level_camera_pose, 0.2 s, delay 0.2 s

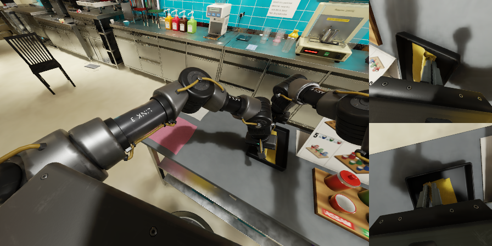R 469 550 469, 21 96 16, 85 -10 -52, 8. L 369 552 310, 45 90 1, -78 39 49, 2. Base. Head 20 49. Camera 594, 0 75 66, 100 0 0
R617637367521596516585490448008 L592638328545590501422539549002 B500500500 E500500

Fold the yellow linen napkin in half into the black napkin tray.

R615641369518597518585494448005 L590641329540592503420533550000
